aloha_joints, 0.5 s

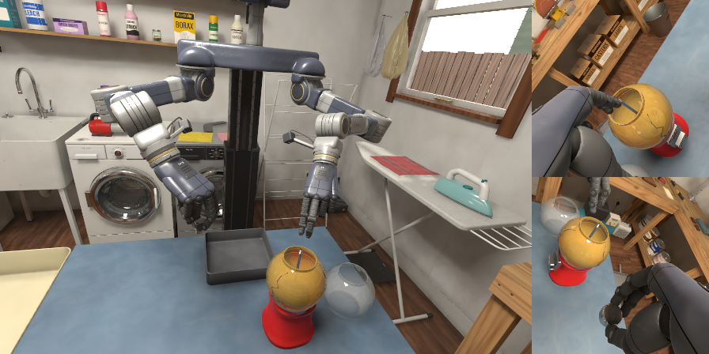R joints 43 85 -78 61 102 -67 -40, 644 -220 1134, 0 0 -100, 60 80 0, 18, tips 15 30 124, 24 67 125, 6 60 125, -10 43 56, -22 42 51. L joints 27 79 -80 81 61 -63 26, 615 48 1102, -1 0 -100, -88 47 0, 96, tips 15 12 123, 24 -106 124, 6 -106 125, -10 -40 66, -21 -39 59. Torso joints 715. Base. Camera 1120 -219 1468, -87 25 -43, 24 97 9
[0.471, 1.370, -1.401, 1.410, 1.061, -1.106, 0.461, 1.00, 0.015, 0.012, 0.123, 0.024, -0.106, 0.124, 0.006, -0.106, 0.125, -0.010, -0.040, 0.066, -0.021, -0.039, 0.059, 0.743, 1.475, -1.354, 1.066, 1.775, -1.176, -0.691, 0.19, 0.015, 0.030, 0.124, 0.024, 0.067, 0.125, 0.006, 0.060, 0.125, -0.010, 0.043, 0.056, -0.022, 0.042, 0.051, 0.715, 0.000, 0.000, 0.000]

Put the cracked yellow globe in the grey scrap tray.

[0.208, 1.375, -1.380, 0.972, 1.110, -0.975, 0.300, 1.00, 0.015, 0.012, 0.123, 0.024, -0.107, 0.124, 0.006, -0.107, 0.125, -0.010, -0.040, 0.066, -0.021, -0.039, 0.059, 0.745, 1.476, -1.355, 1.072, 1.774, -1.176, -0.687, 0.03, 0.018, 0.047, 0.118, 0.022, 0.054, 0.122, 0.006, 0.057, 0.123, -0.011, 0.042, 0.056, -0.021, 0.041, 0.051, 0.716, 0.000, 0.000, 0.000]
